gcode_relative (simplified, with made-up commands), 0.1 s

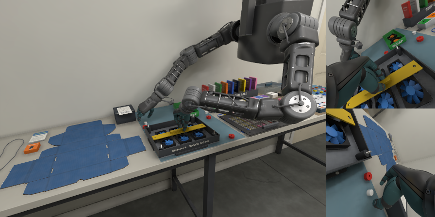R 670 -17 844, 24 -44 -87, 88 47 0, 30, tips 15 15 125, 15 76 126, 6 43 74, -10 40 66. L 481 165 853, 1 -3 -100, -27 96 -3, 7, tips 14 -35 124, 23 -57 125, 6 -58 125, -10 -43 56. Base. Camera 656 941 1292, -10 -92 -38, -99 13 -6

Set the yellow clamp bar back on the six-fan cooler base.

T1 G91 G1 X0.0 Y0.0 Z0.0 A0.0 B0.0 C0.0 S18.2
T1 M100 (thumb) 1.2 7.5 -1.0
T1 M100 (index) 1.0 -6.3 -1.0
T1 M100 (middle) -0.2 -0.1 -3.3
T1 M100 (ring) 0.0 0.0 -3.2
T2 G91 G1 X-0.2 Y-0.1 Z-2.8 A0.0 B0.0 C0.0 S0.0
